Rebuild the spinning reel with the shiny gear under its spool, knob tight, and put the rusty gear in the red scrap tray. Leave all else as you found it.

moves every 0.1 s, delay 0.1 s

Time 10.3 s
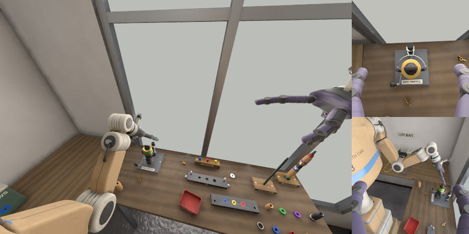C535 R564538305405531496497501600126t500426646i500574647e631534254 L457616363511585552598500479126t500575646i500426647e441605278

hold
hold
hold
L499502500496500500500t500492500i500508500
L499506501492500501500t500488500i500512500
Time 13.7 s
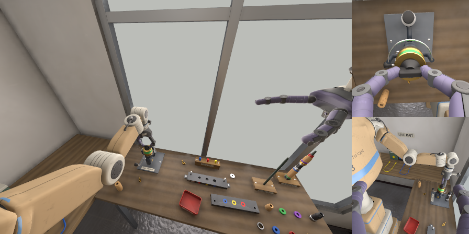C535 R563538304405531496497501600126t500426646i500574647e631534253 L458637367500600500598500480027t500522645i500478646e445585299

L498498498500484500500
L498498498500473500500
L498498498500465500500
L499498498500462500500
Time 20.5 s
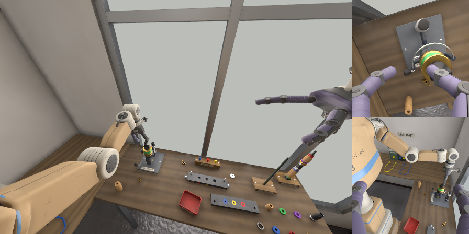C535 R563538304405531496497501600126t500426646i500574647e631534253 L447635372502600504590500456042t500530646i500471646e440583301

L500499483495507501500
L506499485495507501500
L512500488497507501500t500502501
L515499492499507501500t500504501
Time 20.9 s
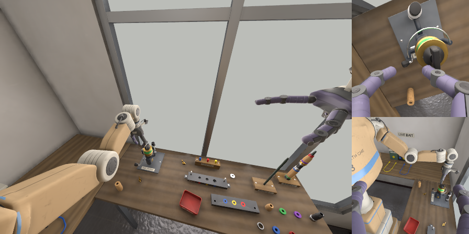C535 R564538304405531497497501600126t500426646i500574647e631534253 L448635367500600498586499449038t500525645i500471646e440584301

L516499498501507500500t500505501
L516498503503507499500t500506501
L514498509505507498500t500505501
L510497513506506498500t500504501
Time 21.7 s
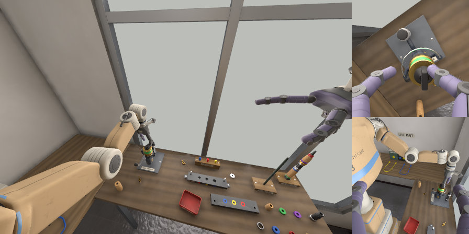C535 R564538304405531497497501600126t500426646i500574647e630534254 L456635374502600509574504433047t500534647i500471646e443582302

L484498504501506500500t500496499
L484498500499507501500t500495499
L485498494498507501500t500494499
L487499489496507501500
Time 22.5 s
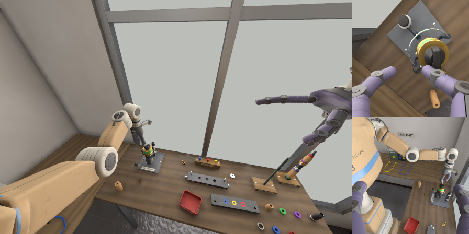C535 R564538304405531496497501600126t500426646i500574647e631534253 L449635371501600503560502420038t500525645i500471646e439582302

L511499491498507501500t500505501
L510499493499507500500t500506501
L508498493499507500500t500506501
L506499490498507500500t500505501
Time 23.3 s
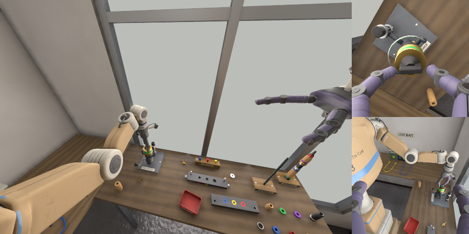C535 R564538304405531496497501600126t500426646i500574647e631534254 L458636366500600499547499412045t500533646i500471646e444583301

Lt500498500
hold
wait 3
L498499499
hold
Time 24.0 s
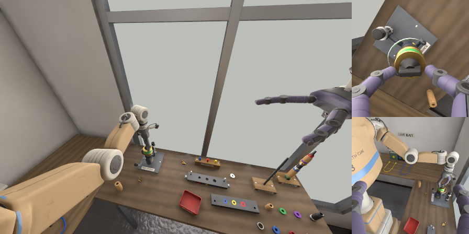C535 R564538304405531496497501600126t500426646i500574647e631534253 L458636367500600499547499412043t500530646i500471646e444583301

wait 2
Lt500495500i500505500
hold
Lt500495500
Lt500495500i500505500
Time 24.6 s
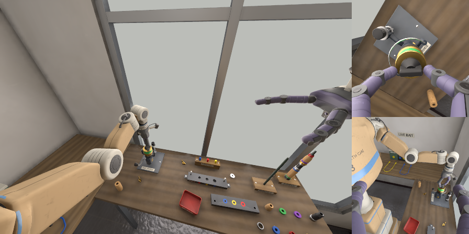C535 R564538304405531496497501600126t500426646i500574647e631534253 L458636367500600499547499412036t500527646i500474646e444583301

Lt500499500i500505500
Li500505500
L499499498t500495498i500506498
Lt500485495i500517494
Lt500478492i500528488
Lt500477491i500530486
L499498498500499500500i500531486
L499498499500496500500
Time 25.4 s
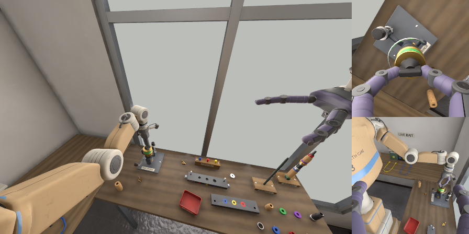C535 R564538304405531496497501600126t500426646i500574647e631534253 L458636367500600499547499412028t500522646i500478646e444583301

L499498499500488500500
L499498498501476500500
L499498498501466500500
L499498498500459500500
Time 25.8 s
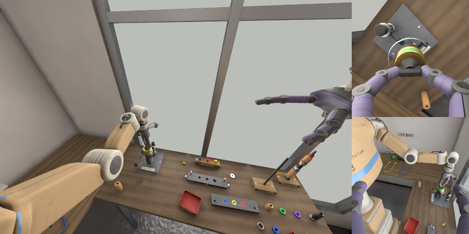C535 R564538304405531496497501600126t500426646i500574647e631534254 L458636367500600500567500426028t500522646i500478646e444584300

L499498498500456500500
L499498498500455500500
L499498498500456500500
L499497498500455500500
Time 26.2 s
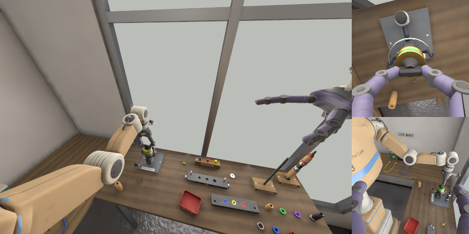C535 R564538304405531496497501600126t500426646i500574647e631534253 L458636366501600500598499478028t500522646i500478646e445585299

L499496499501457500500
L499496499501460500500
L499497498500471500500
L499498498500485500500
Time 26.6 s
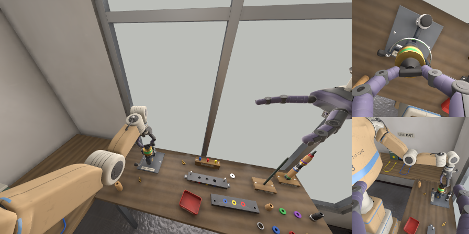C535 R564538304405531497497501600126t500426646i500574647e631534253 L458636367501600501595499530028t500522646i500478646e446585299

hold
hold
hold
L498488498
L496478496501501500500
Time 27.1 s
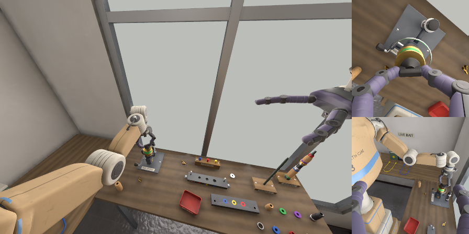C535 R564538304405531496497501600126t500426646i500574647e631534254 L458636367501600501590499543028t500522646i500478646e446585300

L484481489505504499500
L472494480510507498500
L463503474514509498500
L461508472515509498500e482539456
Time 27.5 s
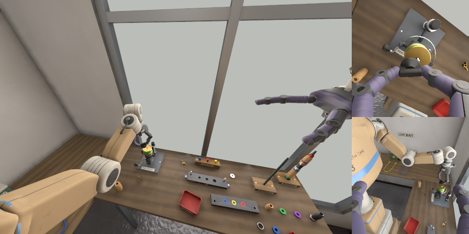C535 R564538304405531496497501600126t500426646i500574647e630534253 L452630363502600508592495538028t500522646i500478646e440592294

L461511472514509498500
L462515473512509499500
L467527478505507501500
L475539484496504503500
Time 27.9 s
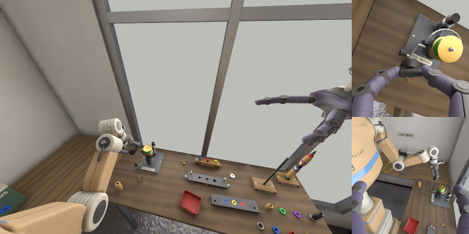C535 R564538305405531496497501600126t500426646i500574647e631534254 L438634353507596527596486524028t500522646i500478646e435607275

L482546490489501504500
L485549493486500504500
L487547494487500503500
L489544493488500503500
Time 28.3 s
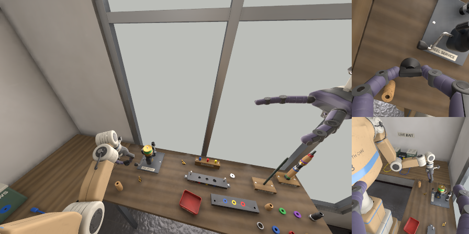C535 R564538305405531496497501600126t500426646i500574647e631534254 L429653348504599516597492522028t500522646i500478646e434608272

L492537494490500503500
L494528496494500502500
L497523498497500501500
L498521498
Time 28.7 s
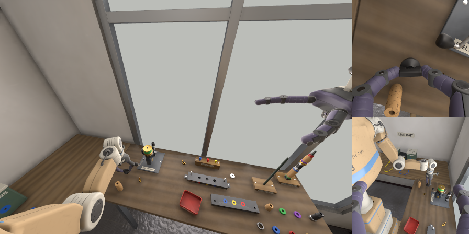C535 R564538305405531497497501600126t500426646i500574647e631534254 L426669346501600501598499522028t500522646i500478646e432606277

L500519499
L500516499
L500509499
hold
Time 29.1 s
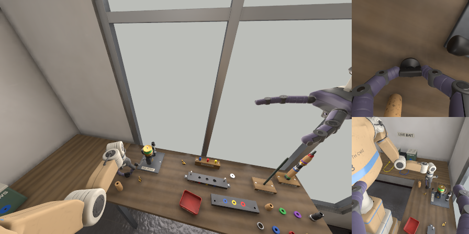C535 R564538305405531497497501600126t500426646i500574647e631534254 L425678345500600500598500522028t500522646i500478646e433604279

hold
Lt500484494i500524490
L499498499t500494499i500509498
Lt500501500i500499500
L499496499t500503500i500497500
L500487499t500505500i500495500
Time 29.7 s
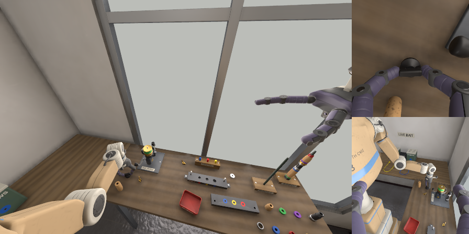C535 R564538305405531496497501600126t500426646i500574647e631534254 L425678345500600500598500522030t500524646i500477647e433604279

L500475499501501500500t500517500i500483500
L502466500504503499500t500518500i500482500
L505461501508506498500t500513500i500486500
L508463502512509498500
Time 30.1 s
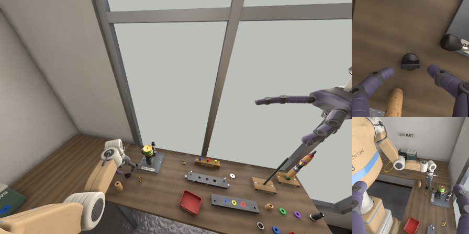C535 R564538304405531496497501600126t500426646i500574647e631534254 L426668346501600505598498519062t500540646i500462647e433607274

L508468503514511498500
L509470504515511499500
L509470504515511499500
L509470503515510500500
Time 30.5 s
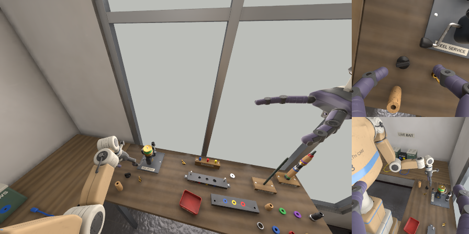C535 R564538305405531496497501600126t500426646i500574647e631534254 L429656348505598521600494506068t500543646i500458647e436610269

L508471503515510500500
L508471504515510501500
L510471505515509501500
L517472509514508501500
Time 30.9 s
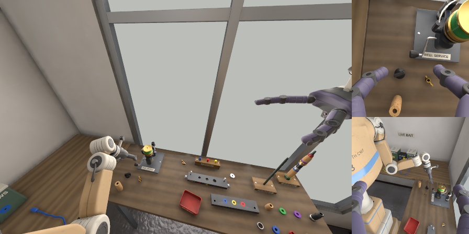C535 R564538305405531496497501600126t500426646i500574647e631534254 L433644350509591541599495490068t500543646i500458647e442611263

L525475514511507502500
L534481522505505502500
L539490526499502501500
L537498525497501500500
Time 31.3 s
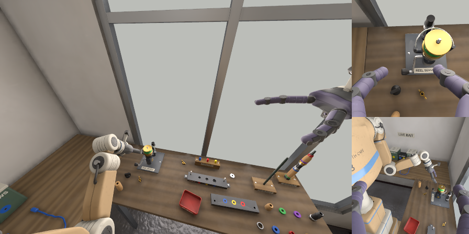C535 R564538305405531496497501600126t500426646i500574647e631534254 L443634357511584553598500480068t500543646i500458647e444611264

L531504520497500500500
L521511513
L511518505
L504521500
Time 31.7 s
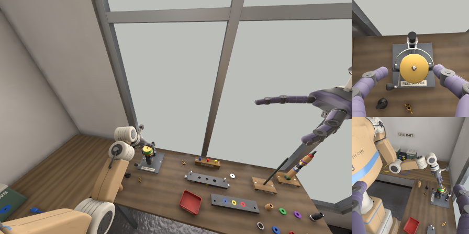C535 R564538305405531497497501600126t500426646i500574647e631534254 L456636365510587549598500480068t500543646i500458647e442607273

L500520499
L499512499e499501499
hold
L498499499
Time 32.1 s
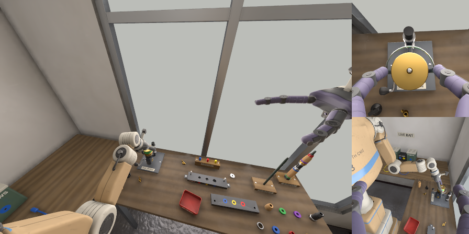C535 R564538305405531497497501600126t500426646i500574647e631534254 L458644366510587549598500479068t500543646i500458647e442608271

hold
Lt500495500i500505500
hold
Lt500495500i500505500
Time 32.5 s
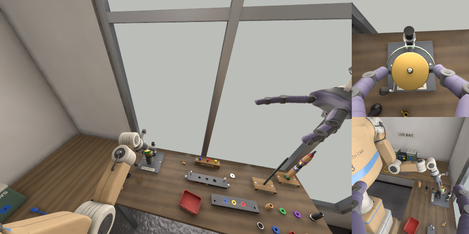C535 R564538305405531496497501600126t500426646i500574647e631534254 L458644366511586549598500479064t500540646i500460647e442608271

Lt500495500i500505500
Lt500495500i500505500
Lt500495500i500505500
Lt500495500i500505500
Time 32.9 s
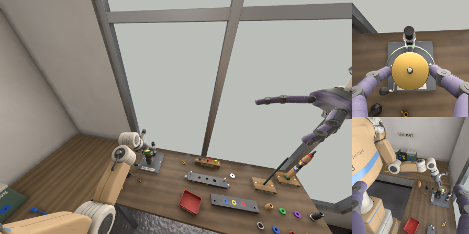C535 R564538305405531496497501600126t500426646i500574647e631534254 L458644366511586549598500479054t500535646i500465647e442608271

Lt500495500i500505500
Lt500499500i500505500
Lt500492498i500512497
Lt500484495i500524493
Lt500476492i500533488
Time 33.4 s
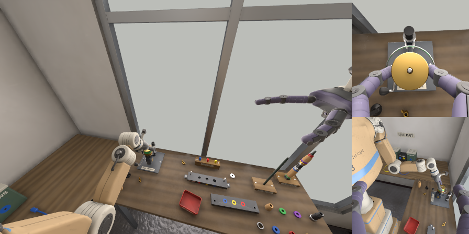C535 R564538305405531496497501600126t500426646i500574647e631534254 L458644366511586549598500479046t500531646i500469647e442608271

L499497499
L499487499t500477493i500533488
L499475499
L499468499
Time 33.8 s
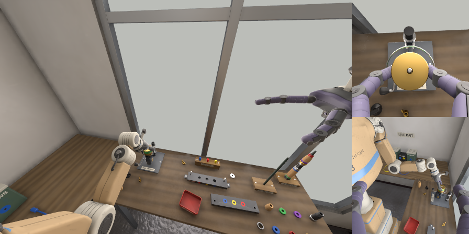C535 R564538305405531496497501600126t500426646i500574647e631534254 L458642366511586549598500479043t500530646i500470646e442608271

L499466499
L499466496
L501468491500501500500
L505480477501503499500
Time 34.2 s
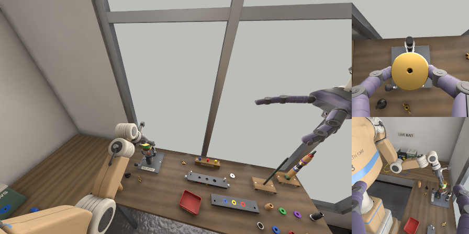C535 R564538305405531496497501600126t500426646i500574647e631534254 L458627365511586549598500479043t500529646i500470646e441606275

L509494463502505499500
L512505452503507499500
L513513451503507499500
L511527457502506499500
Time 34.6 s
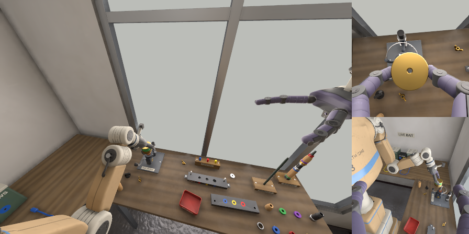C535 R564538304405531496497501600126t500426646i500574647e631534254 L461625353515585551596500473043t500529646i500470646e440610266

L508539468500504500500
L505548481
L503552489498501501500
L501552492497500501500
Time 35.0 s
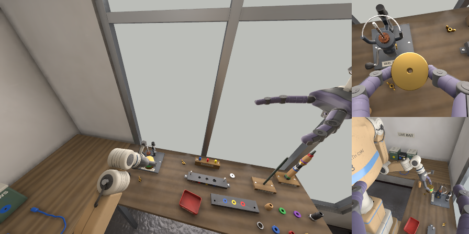C535 R564538305405531496497501600126t500426646i500574647e631534254 L466640340518584551595500467043t500529646i500470646e438614248

L501550492497500501500e504500490
L500541494498500500500e503500494
L500533495
L499526497
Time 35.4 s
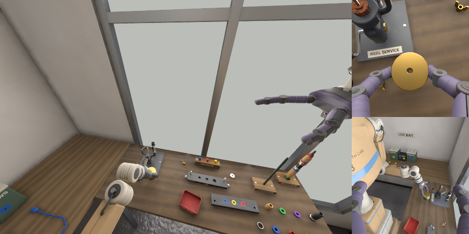C535 R564538305405531496497501600126t500426646i500574647e631534254 L466660337517586548594500467043t500529646i500470646e439615243

L499523498499500500500
L499519499
L499517499500500500500
L499510499
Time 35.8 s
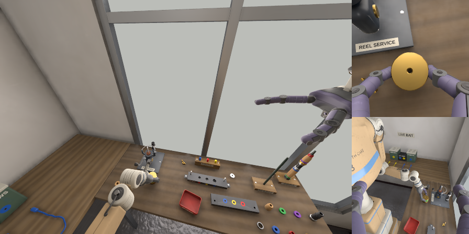C535 R564538305405531497497501600126t500426646i500574647e631534254 L467672336517587547595499467043t500529646i500470646e441614243

hold
hold
hold
hold
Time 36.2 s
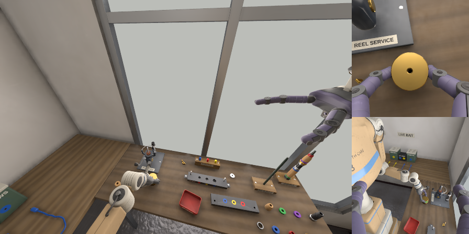C535 R564538305405531496497501600126t500426646i500574647e631534254 L467674336517587547595500467043t500529646i500470646e441614243

hold
L499499500
L499499501
hold
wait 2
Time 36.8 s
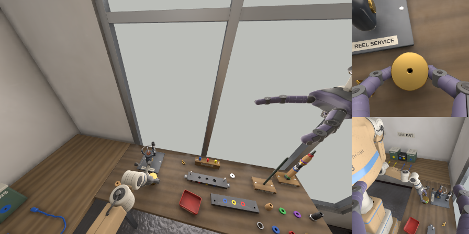C535 R564538305405531496497501600126t500426646i500574647e631534254 L467674337517587547595500467043t500529646i500470646e441614243

Lt500488497i500518495
Lt500500499i500501500
Lt500502500i500498500
L499498499t500504500i500496500
L499493499t500509500i500491500
L499487499t500510500i500491500
